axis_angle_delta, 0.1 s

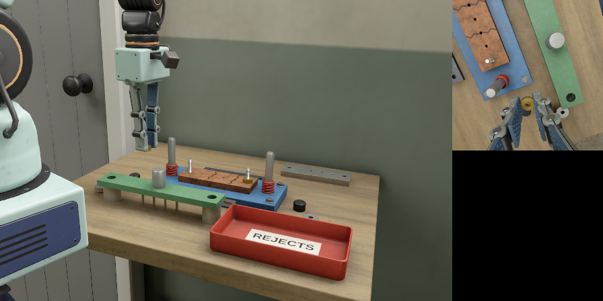R 382 124 111, 0 -1 -100, -98 -21 0, 19. Base. Camera -134 -499 355, 74 59 -31, 63 -77 3

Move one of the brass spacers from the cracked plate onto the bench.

position: -0.3 1.3 -4.3; rotation: 0.29 -0.02 -0.96 2.1; gripper: 0.0
